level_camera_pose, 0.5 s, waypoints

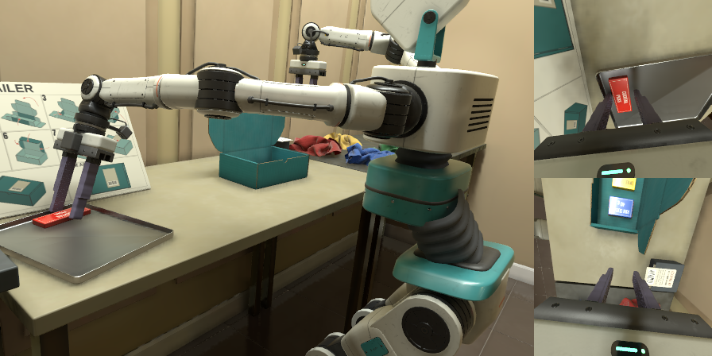R 140 123 1438, 0 100 0, -74 0 68, 46. L -395 312 781, -17 93 -33, 89 0 -46, 51. Base. Camera 334, 2 26 97, 100 -8 0
R535531609500600500426500568046 L401578445483593467589500454051 B500500500

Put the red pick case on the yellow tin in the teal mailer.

L401578445483593467589500454042
